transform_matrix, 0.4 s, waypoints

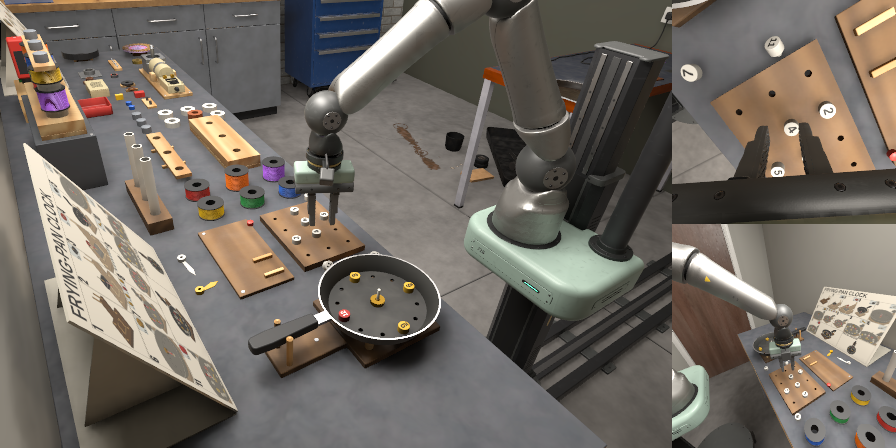R 484 -172 66, -1 1 -100, 91 -41 -1, 29. Camera 915 482 600, -48 -67 -57, -84 54 6
matrix: 0.415 0.910 -0.005 0.484 0.910 -0.415 0.008 -0.172 0.005 -0.008 -1.000 0.066; gripper: 0.029

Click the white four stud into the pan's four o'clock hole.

matrix: 0.350 0.937 -0.002 0.487 0.937 -0.350 0.000 -0.186 -0.001 -0.002 -1.000 0.047
